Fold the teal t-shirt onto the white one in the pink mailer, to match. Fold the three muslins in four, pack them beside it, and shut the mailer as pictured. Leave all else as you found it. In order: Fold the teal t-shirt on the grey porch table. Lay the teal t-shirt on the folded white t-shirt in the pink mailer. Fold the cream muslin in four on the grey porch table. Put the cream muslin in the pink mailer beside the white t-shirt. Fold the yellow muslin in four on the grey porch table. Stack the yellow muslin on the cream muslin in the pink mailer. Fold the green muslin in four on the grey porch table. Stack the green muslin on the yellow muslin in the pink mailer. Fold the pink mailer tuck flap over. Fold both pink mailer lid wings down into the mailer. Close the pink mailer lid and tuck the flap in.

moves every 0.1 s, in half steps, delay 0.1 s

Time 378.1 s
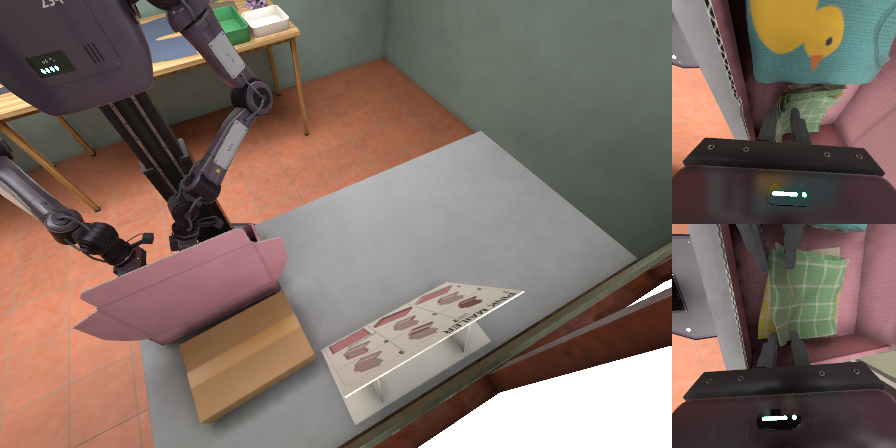C555 R362710340527595486545475414018e277622391 L382708352479590462545474414018e439624441

R495476508505500502500 L497476510503500503500
R495468504 L501468508505500502500
R492456503505500502500e498498511 L503456508505500502500
R490448502505500502500 L505448507505500502500
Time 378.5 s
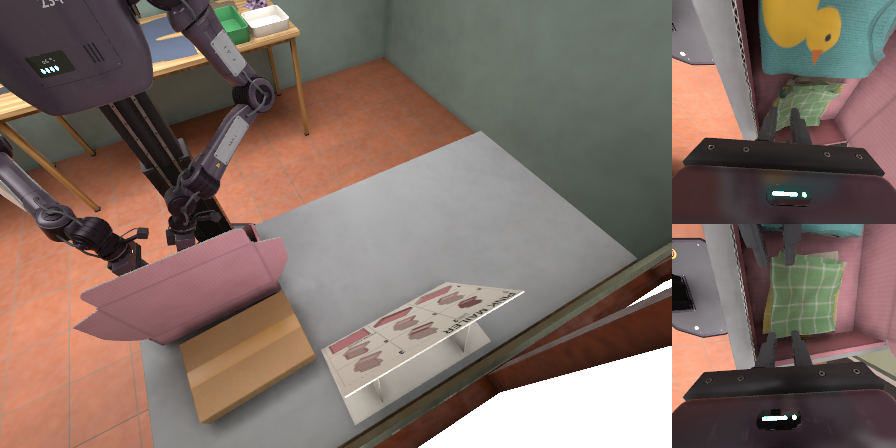C555 R360704342526596489545478414021e276621394 L382702353478591465545478414018e440624444

R491444499505500502500 L507444508505500502500
R491446499505500502500e537510542 L507444508505500502500
R493454498e548510549 L506452506
R494466500503500501500 L504464505503502501500
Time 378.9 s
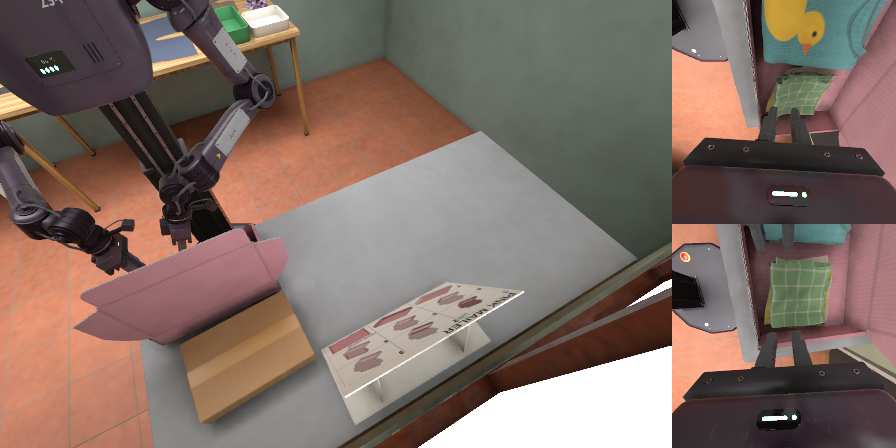C555 R358692341524597492545481413021e280622400 L384690355476592468546481413018e440624446

R496480499 L501482504
R497494499501500502500 L500494500
hold
hold
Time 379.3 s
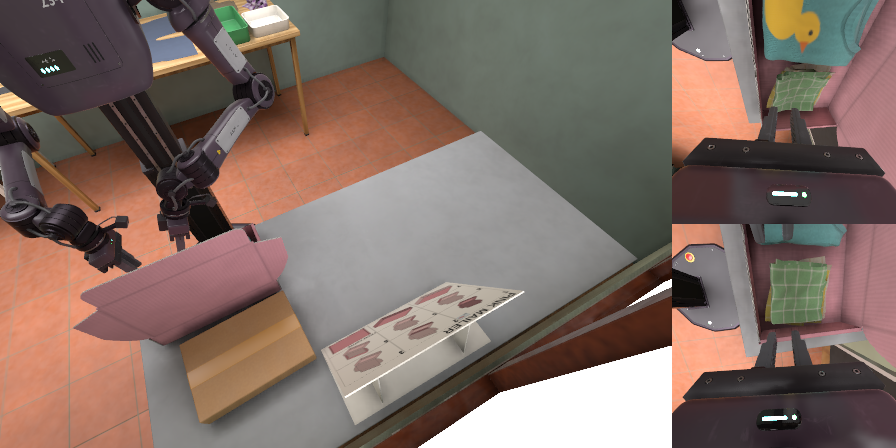C555 R357688341523597493545483413021e286623405 L384687355476592469545482412018e439624446

hold
hold
R501500502
R501500504
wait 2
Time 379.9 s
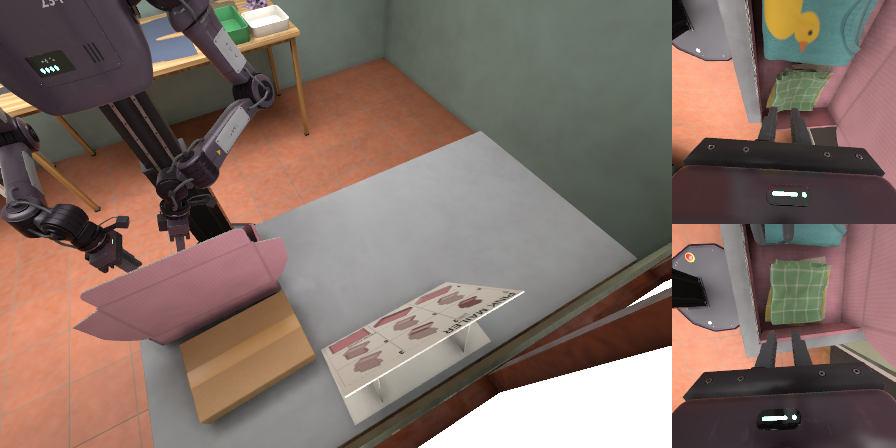C555 R358688341523597493545483413021e286623405 L384687355476592469545482412018e439624446

hold
R497494499496492499500 L503490503498500501503
R495490498492484501500 L508480504
R493488498490480502500 L510474503499500503500
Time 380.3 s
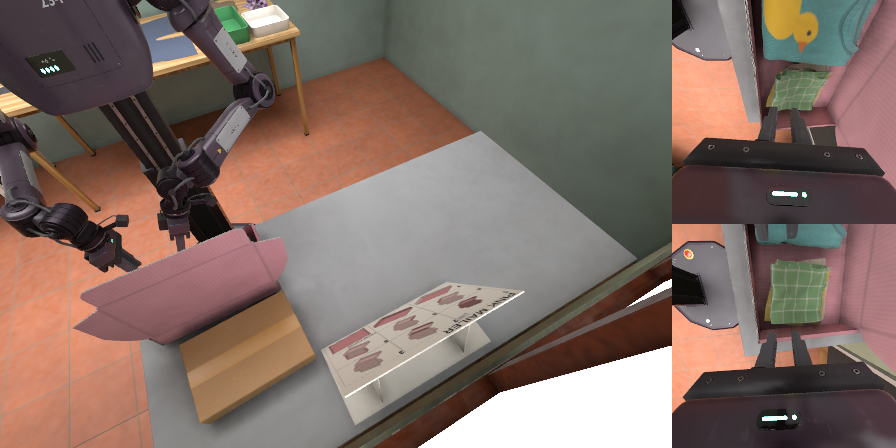C555 R358687341524597492549481415021e285623405 L385685355476592468545482413018e440624447

R495488498490478502500 L512474504497500503504
R494486496490476502500 L516472503
R492484496490474502503 L517470505497502503500
R492484496487474500500 L516468503495502504500
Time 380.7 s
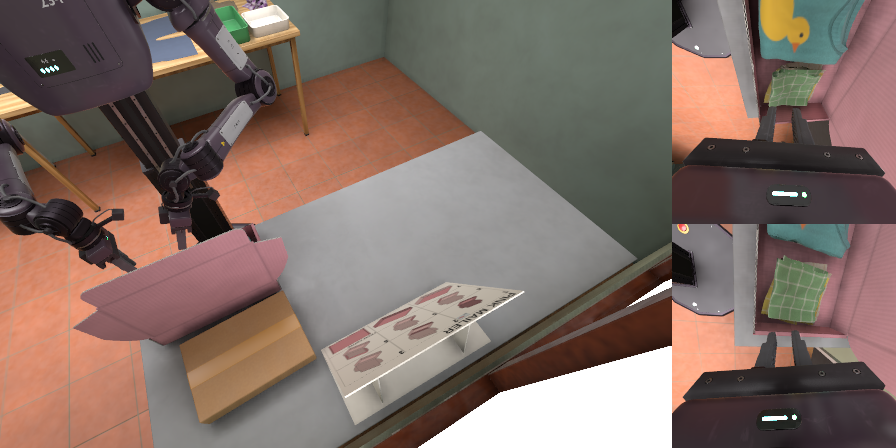C555 R356685340524596489563475427021e280622401 L388679356474591467545481413022e441623448

R492484495485472501500e457482471 L518466502
R489482493485470501500e461482469 L518464504497502503500e518490502
R490482491487470500504e467482474 L520464503495502504503
R492482495487468500500 L522464503495500504500
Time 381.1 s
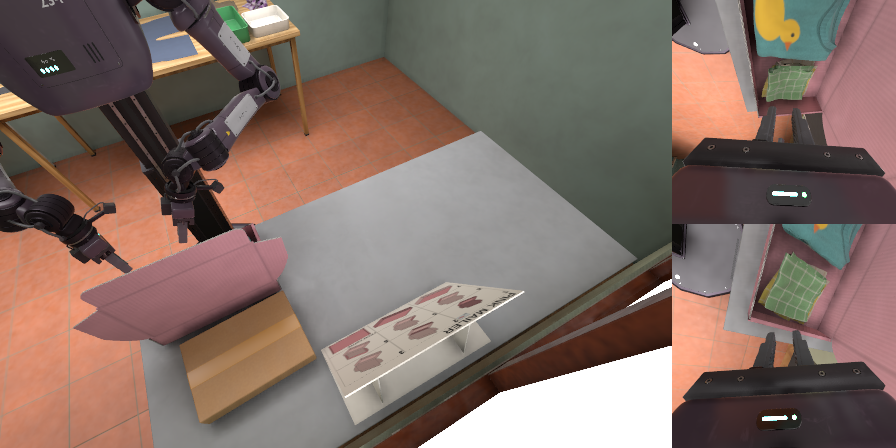C555 R354681338527595484578469445025e272618396 L392671356471589464545480413022e444621450

R491480493485468501500 L522464503498500505504
R491482493485468501500 L522464503498502505500
R490482491485468501500 L522464501497502503500
R490480491485468501503 L523464500497500503500
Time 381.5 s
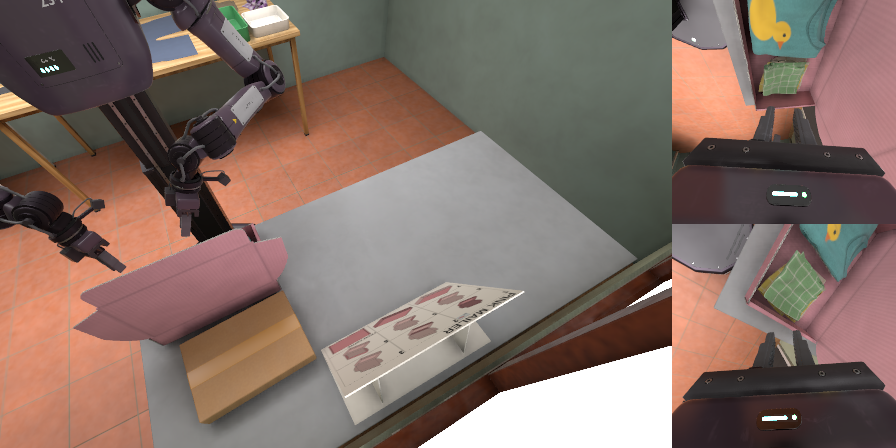C555 R353677336530593481589465470025e264614391 L397663357468587462545479413026e448619451

R490480491487468500500 L524464502498500505500e531482497
R490482491487468500500 L524466502498502505503e543472495
R490482491487470500500 L524466502498502505500e547466496
R492482490487472500500 L522468503498502505500e545462496
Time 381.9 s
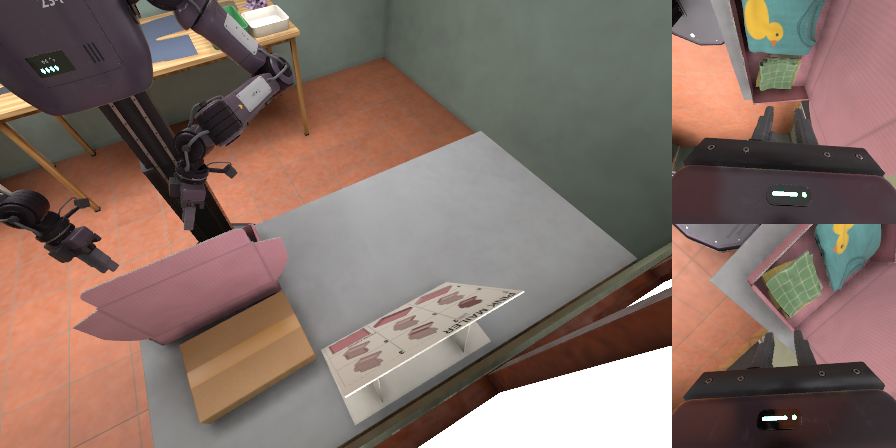C555 R350673334535592480593464496028e258608386 L403656356465585461545479413029e455615450

R492482490487472500500 L522470501e540464498
R490484489489472500503 L522472501499500504500e530470500
R490484491489472500500 L522474501499500504500e526472501
R490486491491472499500 L523474500499502504500e524474502
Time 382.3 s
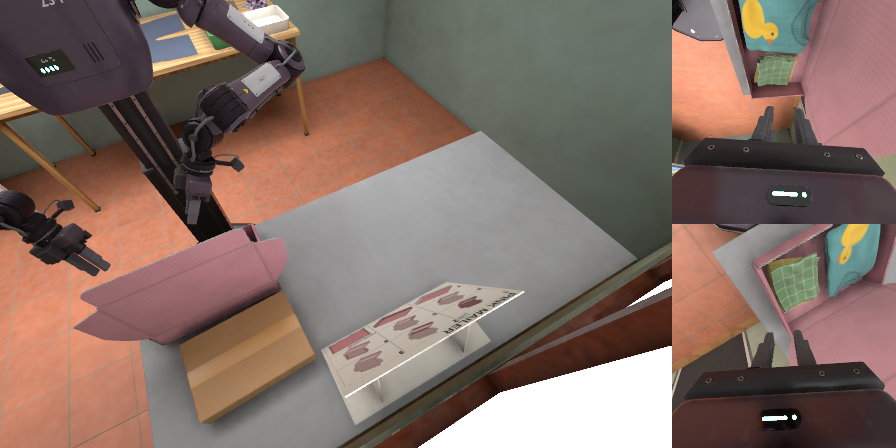C555 R349669331539590480591464520028e254603381 L408649356461583460545479413029e463607450

R491484488491474499500 L523474500499502504503e524472502
R491484486489474500500 L523474500499500504500e522474503
R490484484489472500500 L523474500500500506500e523472504
R489486483489470500500 L526474501500502506500e520472503
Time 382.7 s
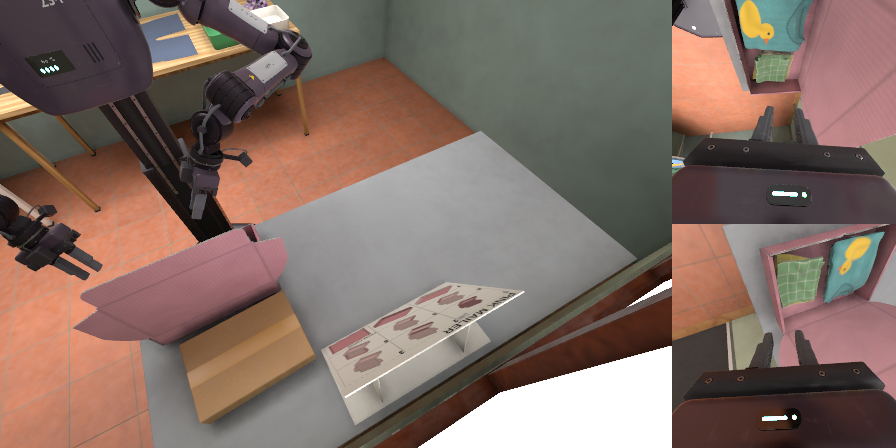C555 R347666328544588482585466541031e250598378 L413643356458582460545481413029e468601450

R491486480489470500500 L526474501500502506500e516476503
R491484480489470500500 L525476499500500506500e518470504
R491484480489470500503 L527476499500500506500e520466503
R491486480489470500500 L527474499500502506500e516472503
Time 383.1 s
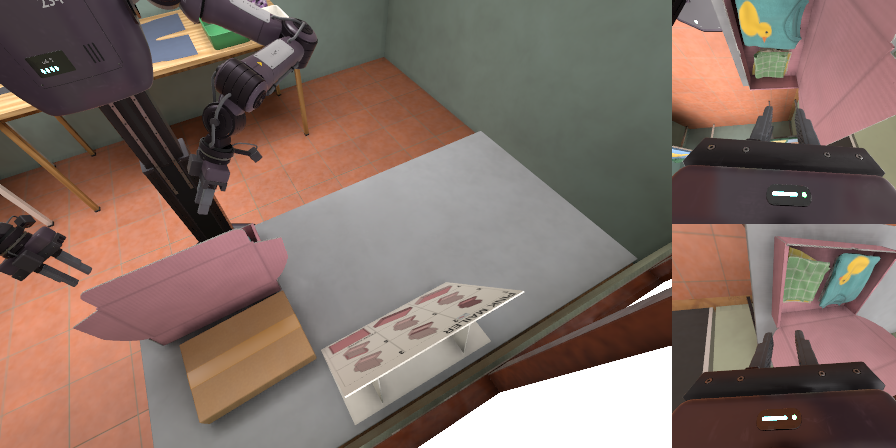C555 R345662323548586485572470562031e248593373 L419638356454580461546483413032e473595451

R492486477489470500500 L526476497500502506500
R492486477491470499500 L526478497503500508500
R494486477491470499500 L526478497503500508503e511480500
R496486476489470500500 L526480497500500506500e515468501
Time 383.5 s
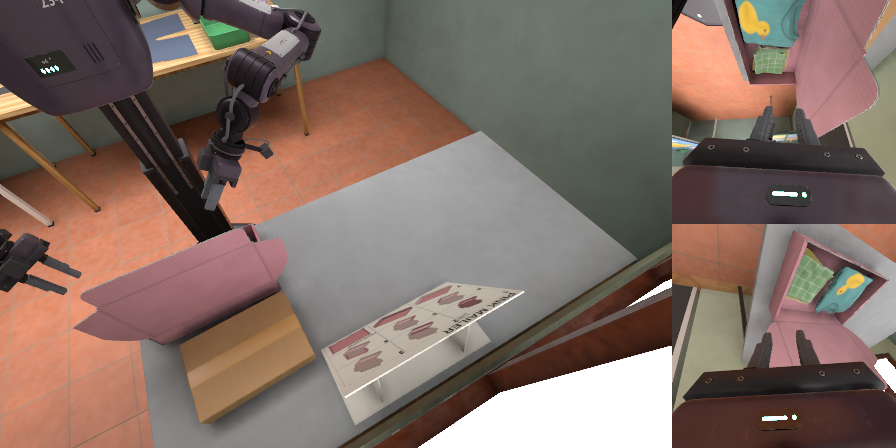C555 R343659318551585491555475580034e247589367 L425633354449578462546487412032e476590452

R496486478489470500500 L526482495500502506500e515470499
R499486479491470499500 L526484495500502506500e509482495
R500486477491472499500 L523486494502500506500e504494492
R500488477491472499500 L523488492502500506500e505494490
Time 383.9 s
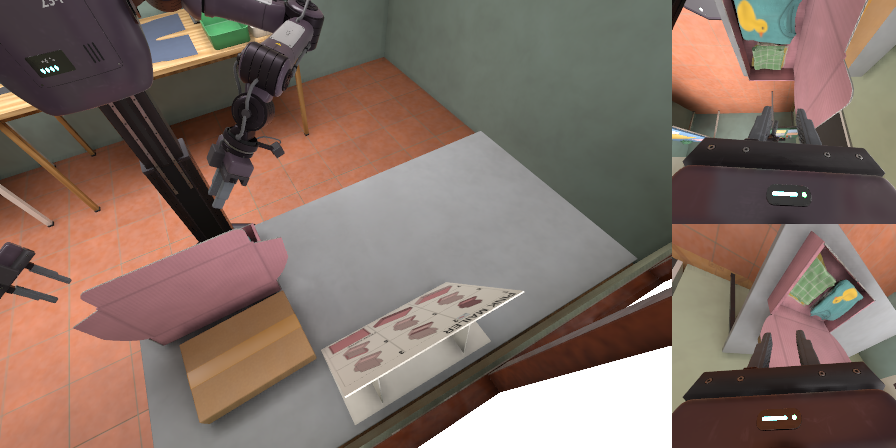C555 R343656312554584496535482592034e248585361 L431629353445575463546490412035e478584451

R503488478491472499500 L522490490500500506500e505490490
R507488478490472497500 L522494490502500506500e505490485
R510488479492474496500 L519498489501500504500e505492483
R513490476492472496500 L518500485501500504500e506492481
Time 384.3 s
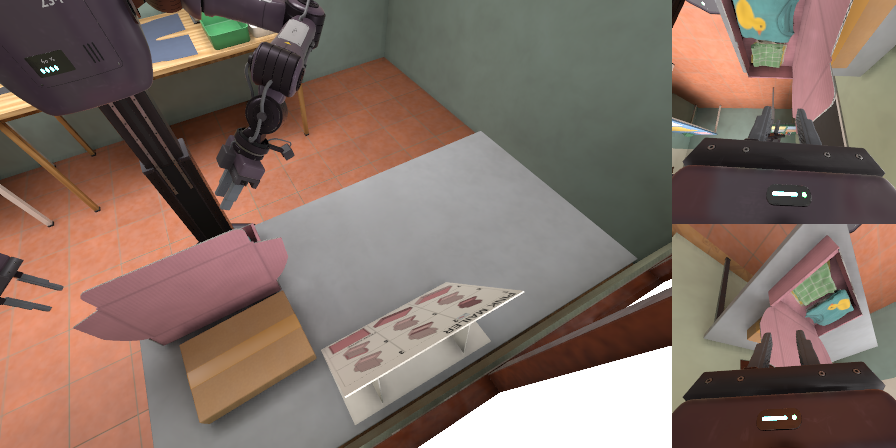C555 R344654307555584502514488598034e251585354 L436627350442573464546493411035e479583449

R516490473492470496500 L521500482501500504500e506488476
R521490469494466494500 L522502477501500504500e506488475
R524488466495464491500e543504448 L523504475501500504500e505488468
R526490467495464491500e545492441 L524504472503500503500e504488464
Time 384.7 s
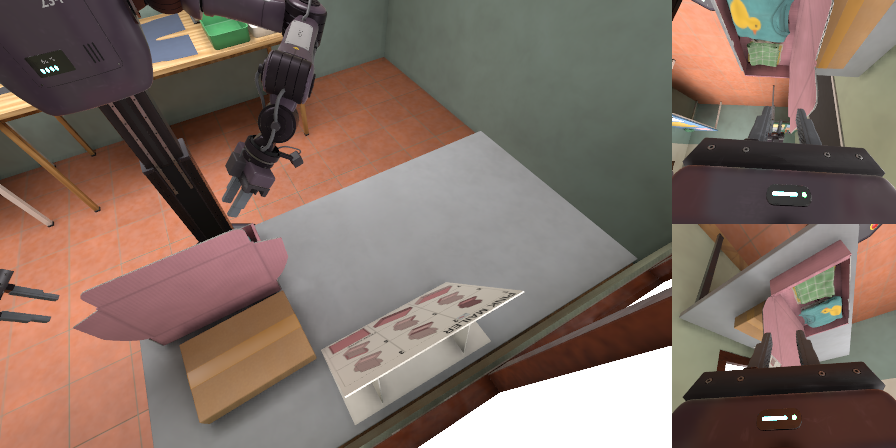C555 R348652300557581512489493599034e258589347 L441628346440572465546496411035e481580444

R524490466495466491500e547490442 L523504475503500503500e504488464
R524490468497468491500e551492447 L520504478503500503500e500492466
R521488471497470491500e552490451 L518504479e499492468
R518492479495476493500e546490462 L513504483501500502500e501490474
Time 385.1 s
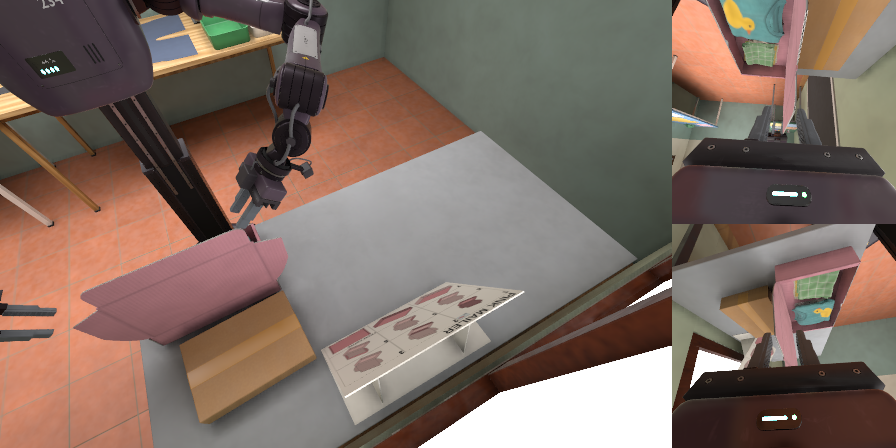C555 R354650292558578525464497593034e268587335 L446629339438571467546499411035e482578437

R513494484496484495500e535492472 L509502490501500502500e501492480
R506496494499492498500 L503500497e500498487
Le500498494
hold
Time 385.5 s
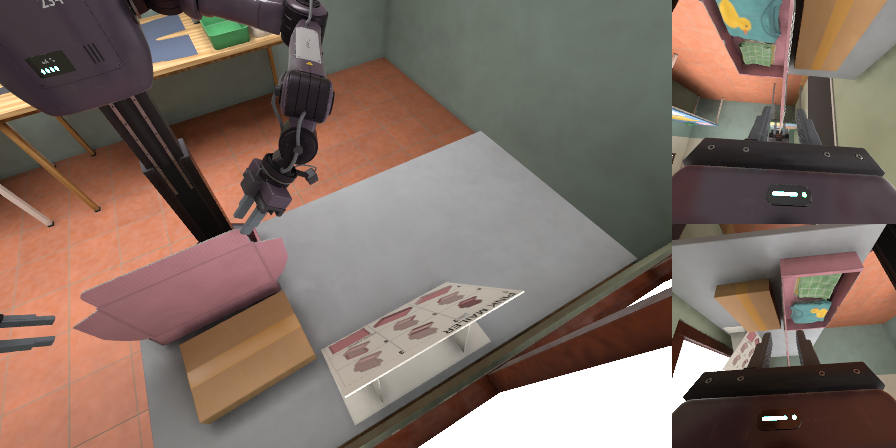C555 R356649289557576530454500589034e275585329 L448630337437571468546500411035e482576433

hold
L493508498500500500494
L485518493500500500487
L479524490
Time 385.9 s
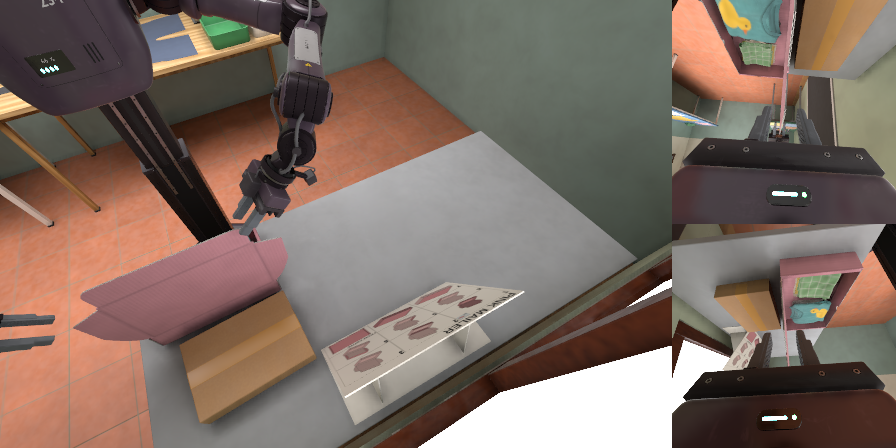C555 R356649289557577530454500589034e276585329 L447631336437571468546500411035e482576433

L478524491500500500481
L478522491
L480520492500500500497
L483516495
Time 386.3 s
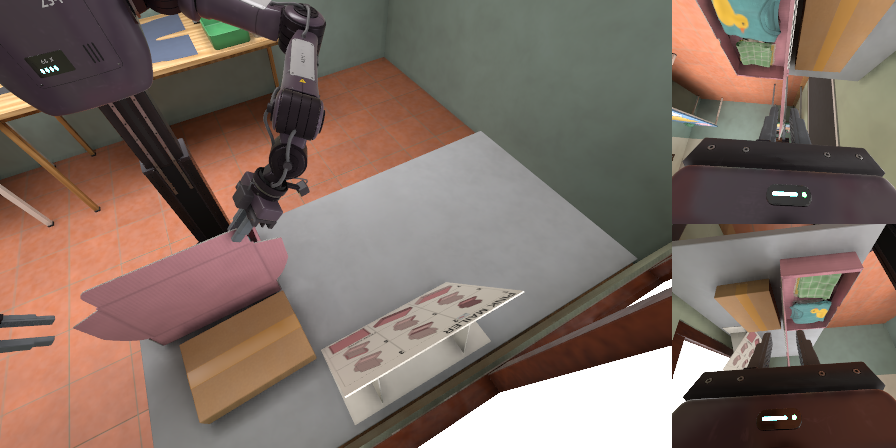C555 R356649289557577530454500589034e276585329 L442636334437571468546500411013e480579430

L486514497500500500497
L488512496
L488510496
L491508499
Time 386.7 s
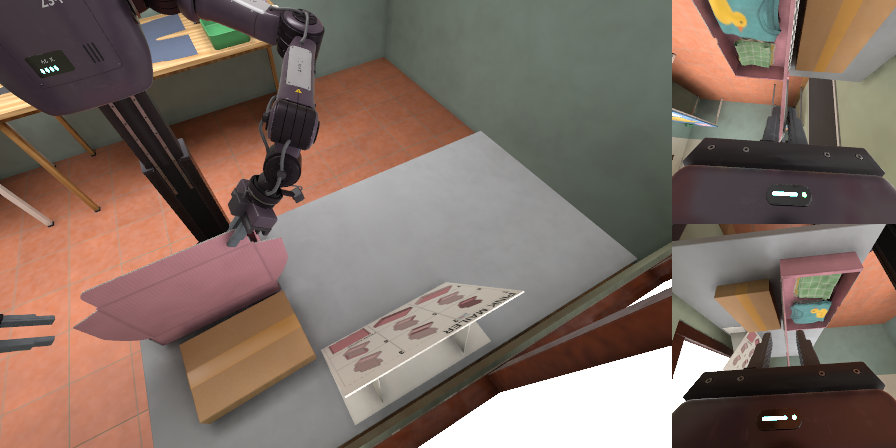C555 R356649289557577530454500589034e276585329 L439639332437571468546500411010e479581429

L494506502497498499500
L497502503492498495500
L498500505484500491503
L497500510477500489500
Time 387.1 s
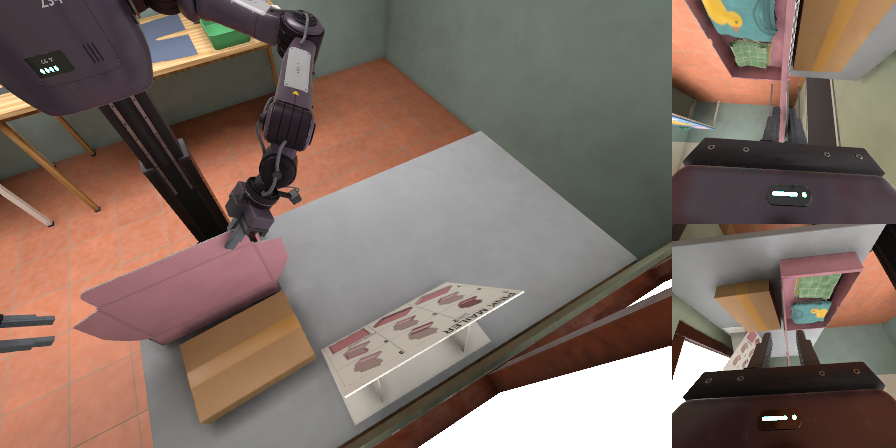C555 R356649289557577530454500589034e276585329 L438640332439571464546495411010e479582430

L495500510472500487500
L497500510472500487500
L496500508474500488503
L496500508476500487496
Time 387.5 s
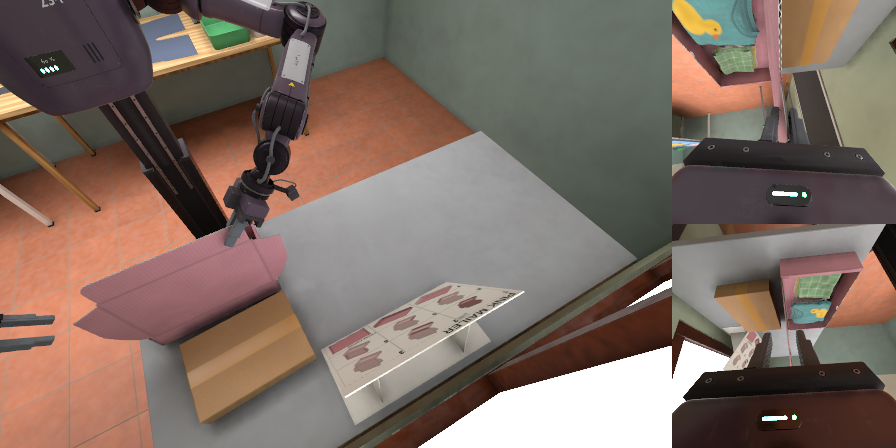C555 R356649289557577530454500589034e276585329 L438641333446568451544473414013e480582441

L496502508476500487500
L496504506476500487494
L496504508476500487500
L499504504474500488500
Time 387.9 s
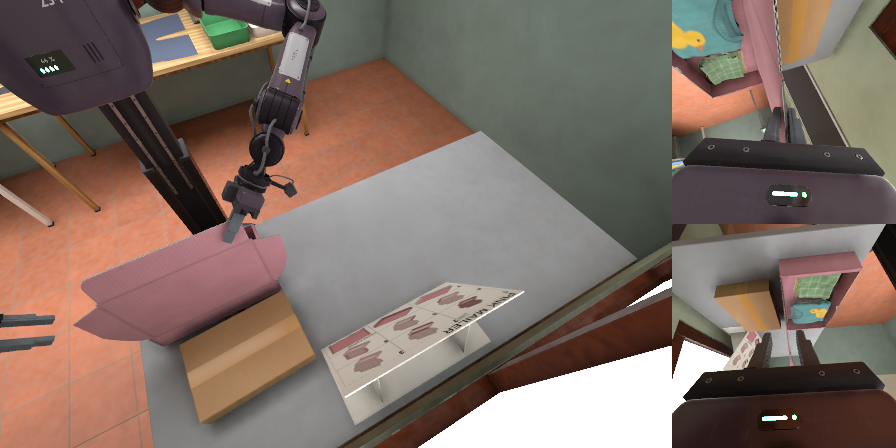C555 R356649289557577530454500589034e276585329 L437641335452564440540455420009e480581449

L499504503472498487500
L499506503472498487500
L499506504472500489496
L499508504474500488500
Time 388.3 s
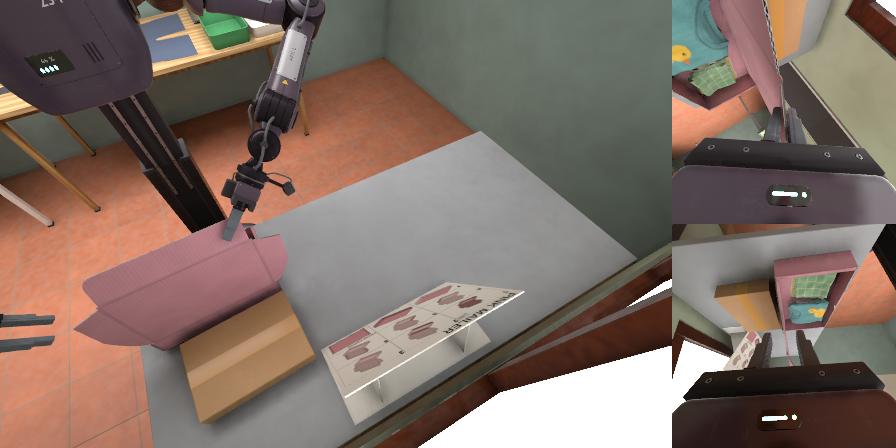C555 R356649289557577530454500589034e276585329 L436642336458556429535438430004e479580456

L497502503474498488506
L497500503482498492500
hold
L500498500496500499500
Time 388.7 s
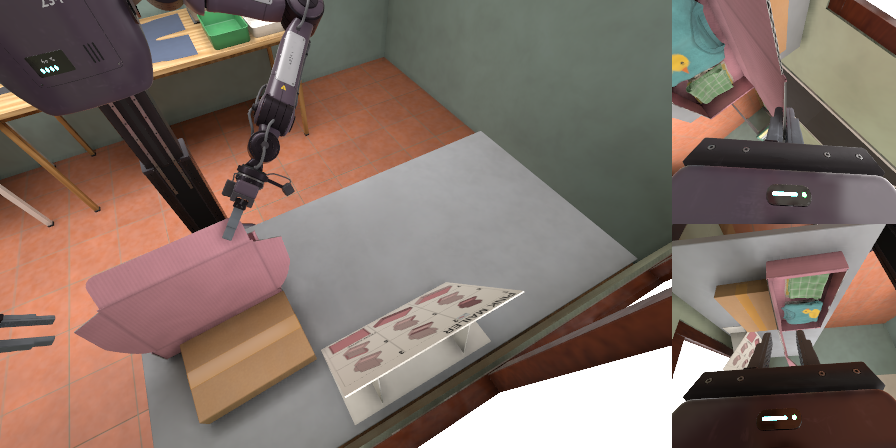C555 R356649289557577530454500589034e276585329 L436643337462549422531427439004e478580460

L500500500498500501497
hold
hold
L499500503500500500507
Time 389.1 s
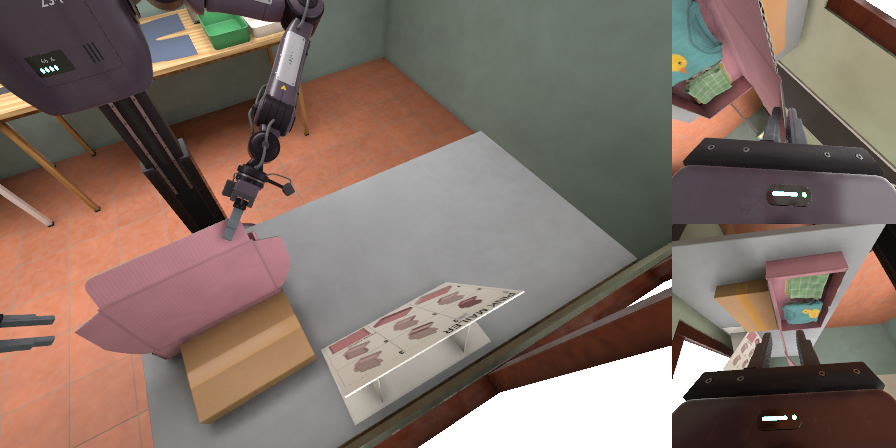C555 R356649289557577530454500589034e276585329 L436643336461549422531427439010e478580460

R498500505501502502500
R495506510499510504500e481492507 L500496500
R495506510498510505500
hold
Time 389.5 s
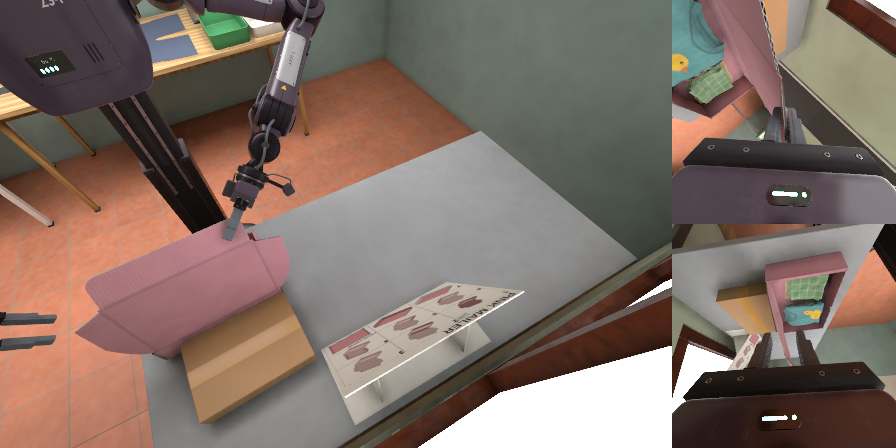C555 R356650290556578527458499591034e274584329 L436643336461549422531428438008e478580460

hold
hold
L501500502500500500500
L499498503
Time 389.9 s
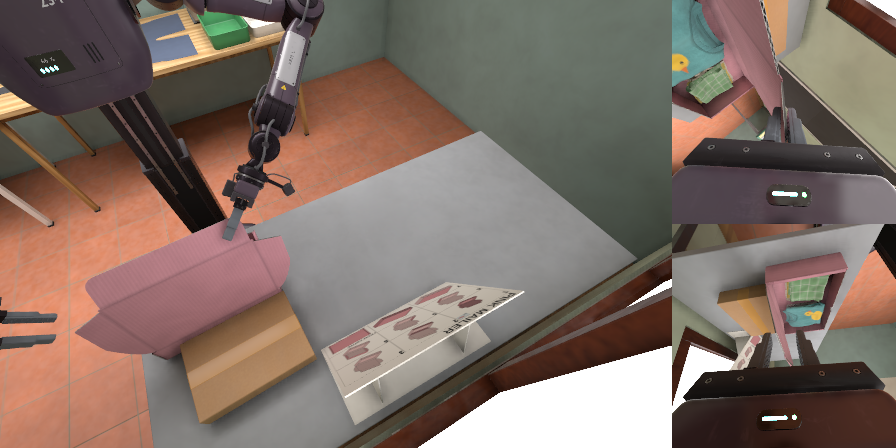C555 R356650290556578526459499591034e273584330 L436643336461549422531428438008e478580460

hold
hold
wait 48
R495504508499508504500e487492505
R493510515499516509500e474486511
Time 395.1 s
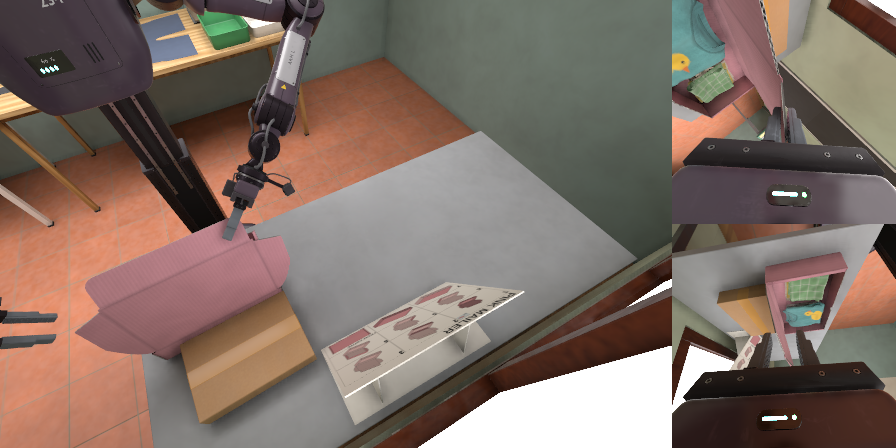C555 R356650291556578526459499591034e273584330 L436643336461550423531428438008e478580459

R490514521500520511500e472490517
R489518521500522511497
R489522523498524511500
R489524523498528513500
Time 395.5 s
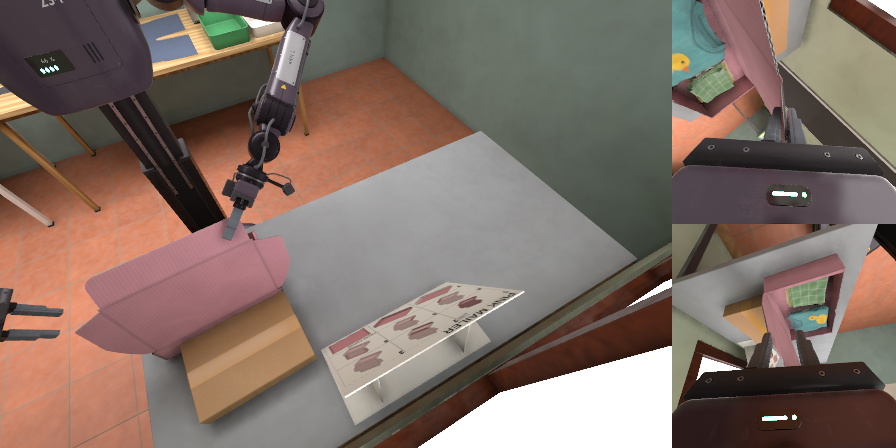C555 R354654294553583518472497596034e266582333 L436643337461550423531428438009e478580459

R490526525500530513500
R490526525500530511500
R490526525500530511500
R490526525500528511500
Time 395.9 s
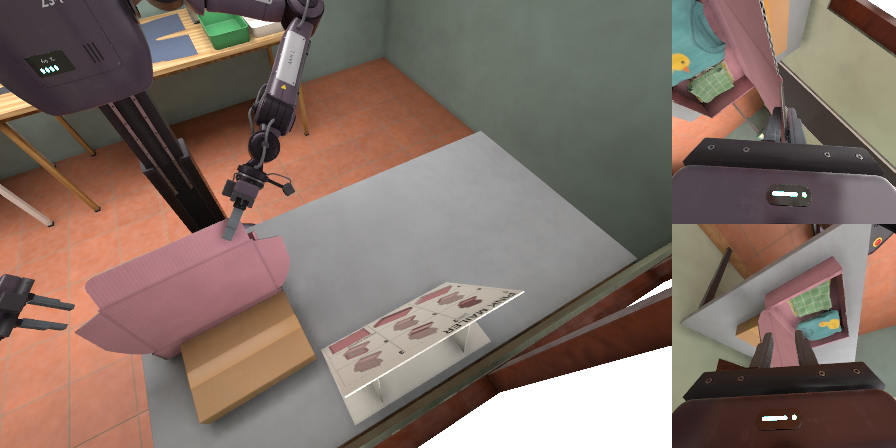C555 R352660299548588507495495600031e261581338 L436643336461550423531428438009e478580459

R489528523500528511500
R491530522499528509500
R493530522498528507500
R495530521498528505500
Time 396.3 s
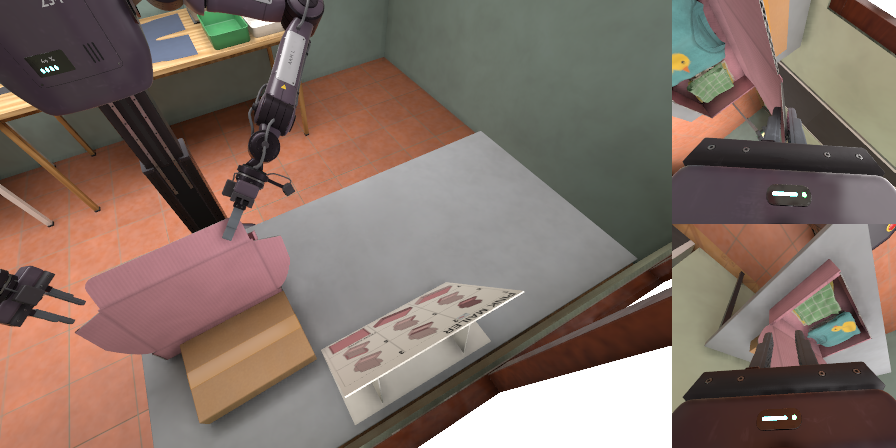C555 R350666304541591496517496598031e259581341 L436643336461550423531428438009e478580459

R499530520497528503500
R504534522499528503500
R509536524498530501500
R511538526498534501500
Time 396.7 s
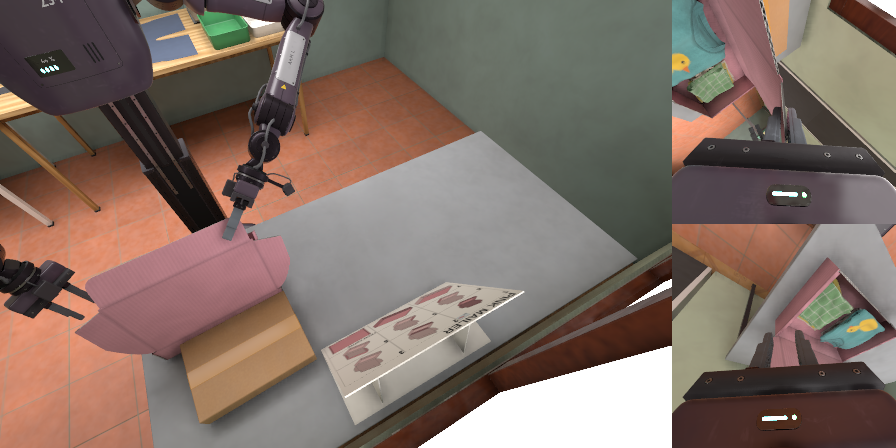C555 R349673308536592487538498592031e258584343 L436643337461550423531428438009e478580459

R514540527498536501500
R517542528497534499500
R517542528497534499500
R517540528497534499500
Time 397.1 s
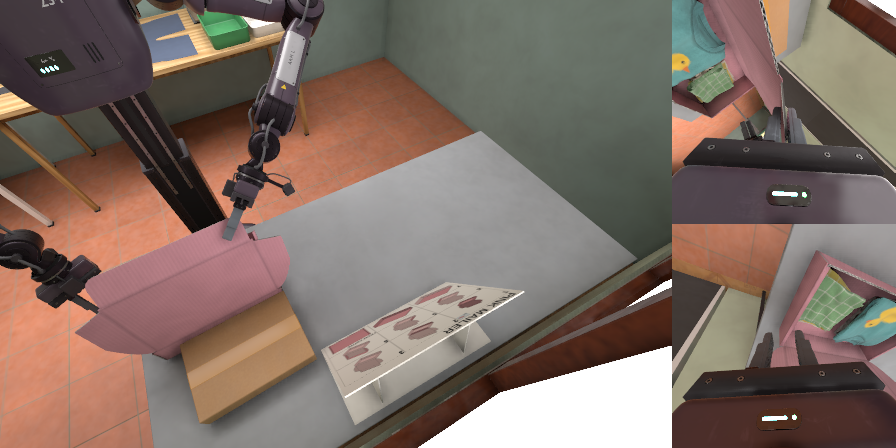C555 R353682314531592477561499579031e260592346 L436643336461550423531428438009e478580459

R518536525496532499500
R519534523497530499500
R517530524497526499500e523532511
R516526520497522499500
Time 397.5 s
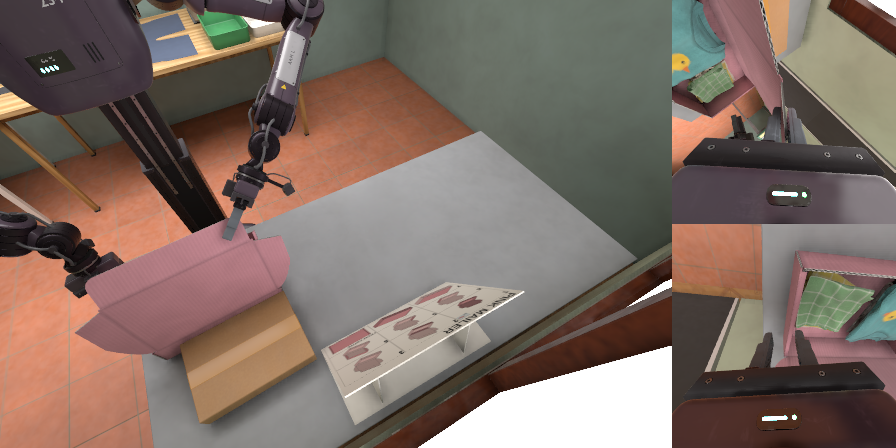C555 R357691319525591468579500561031e265601351 L436643337461550423531428438009e478580459

R512520515497518499500
R509516512499512498500
R503508508499506498500
hold
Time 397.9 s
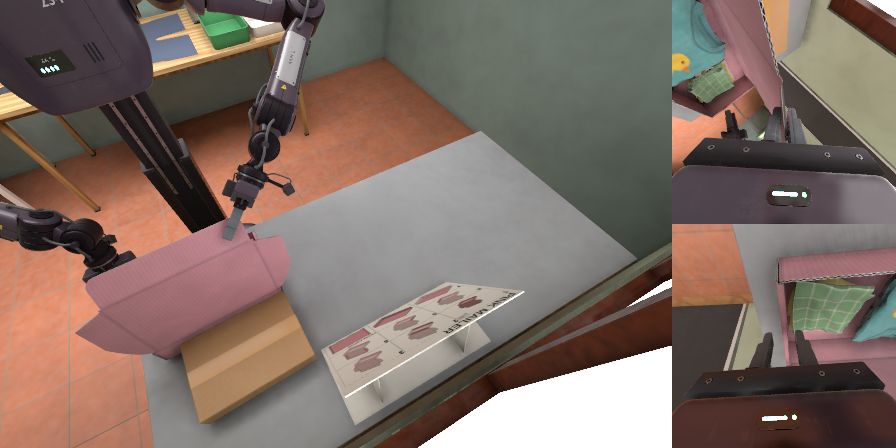C555 R360696323521591464587500550031e269606352 L436643337461550423531428438009e478580459

hold
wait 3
R500500500
R499500498
hold
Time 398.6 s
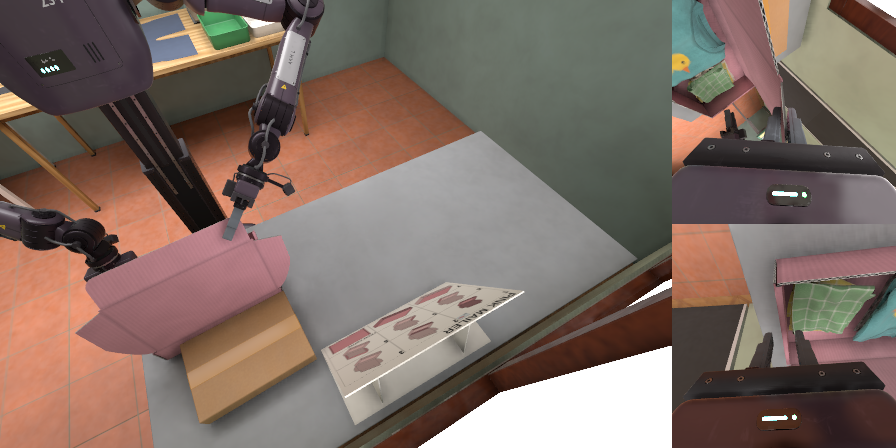C555 R360696323521591463587500549031e269606352 L436643337461550423531428438009e478580459

R498498501
hold
hold
R499510498500500500497
R501518496
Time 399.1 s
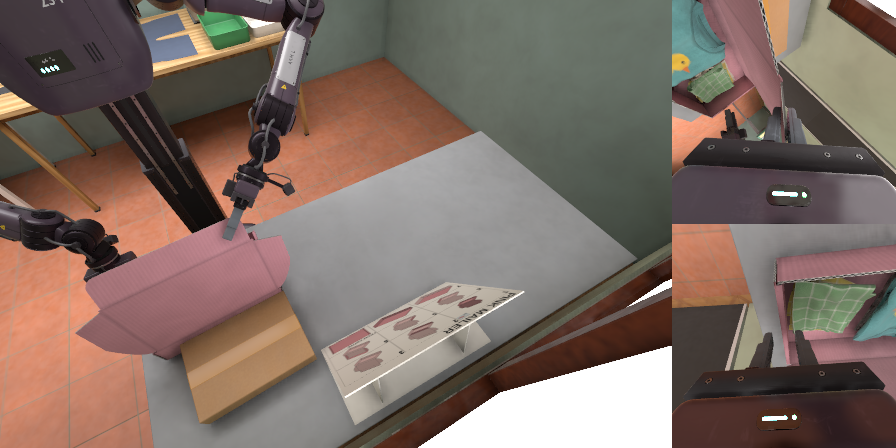C555 R360696322521591463587500549031e269606352 L436643337461550423531428438009e478580459

R504524492
R504530492
R504530492
R504528492
